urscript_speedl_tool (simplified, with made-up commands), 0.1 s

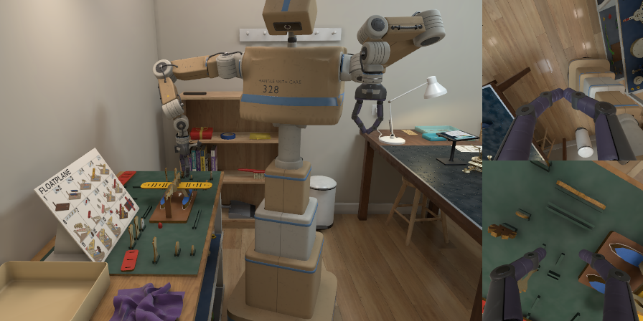R -265 579 1602, 1 100 9, 38 8 -92, 48, tips 0 -33 146, 0 32 147. L 401 274 1142, 0 100 0, -94 0 33, 0, tips 0 9 145, 0 -5 146. Base. Camera 667, 0 31 95, 100 1 0

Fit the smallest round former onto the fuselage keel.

right: speedl(in_tool([0.078, -0.204, 0.074, -0.17, -0.04, 0.91]), a=5)
right: rq_move(157)
right: set_thumb([0.000, 0.000, 0.000])
right: set_index([0.000, 0.000, 0.000])
left: speedl(in_tool([0.000, 0.000, 0.000, 0.00, 0.00, 0.00]), a=5)
left: rq_move(255)
left: set_thumb([0.000, 0.000, 0.000])
left: set_index([0.000, 0.000, 0.000])
set_base([0.000, 0.000, 0.00])
